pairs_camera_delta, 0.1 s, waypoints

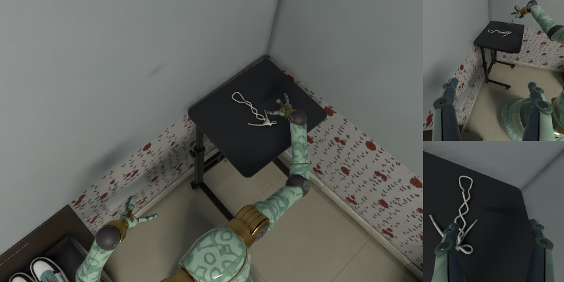R 270 -153 1696, -31 -41 86, 68 -72 -10, 83, tips 0 -50 96, 0 49 97. L -217 207 1297, 43 -38 82, 82 54 -18, 83, tips 0 50 96, 0 -49 97. Camera 2291, 4 -47 -88

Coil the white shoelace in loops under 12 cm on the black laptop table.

R: position x=-8 y=+41 z=+22 rotation rx=-17.2 ry=-11.5 rz=+8.6 thumb thumb_x=+0 thumb_y=+0 thumb_z=+0 index index_x=+0 index_y=+0 index_z=+0 | L: position x=+0 y=+0 z=+0 rotation rx=+0.1 ry=+0.0 rz=+0.0
